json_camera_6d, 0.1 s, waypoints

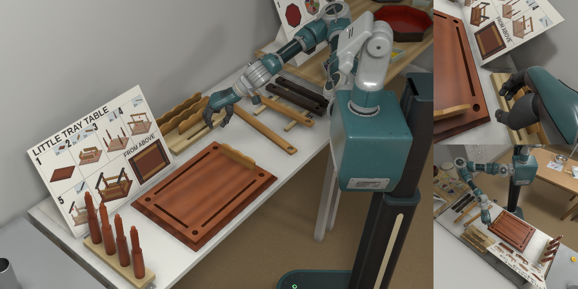R 1 -70 1883, -16 75 64, -98 -3 -21, 24, tips 15 27 124, 24 66 125, 6 66 126, -10 40 66, -22 39 59. Base. Camera 1308, 1 -75 -66
{"arm": {"position": [0.001, -0.070, 1.883], "rotation": [0.136, 0.661, -0.738, -0.978, -0.028, -0.206], "gripper": 0.024, "thumb": [0.015, 0.027, 0.124], "index": [0.024, 0.066, 0.125], "middle": [0.006, 0.066, 0.126], "ring": [-0.010, 0.040, 0.066], "little": [-0.022, 0.039, 0.059]}, "base": [0.000, 0.000, 0.000]}

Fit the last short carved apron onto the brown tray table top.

{"arm": {"position": [-0.044, -0.105, 1.922], "rotation": [-0.303, 0.632, -0.713, -0.933, -0.348, 0.088], "gripper": 0.024, "thumb": [0.015, 0.028, 0.124], "index": [0.024, 0.066, 0.125], "middle": [0.006, 0.066, 0.125], "ring": [-0.010, 0.040, 0.066], "little": [-0.021, 0.039, 0.060]}, "base": [0.000, 0.000, 0.000]}
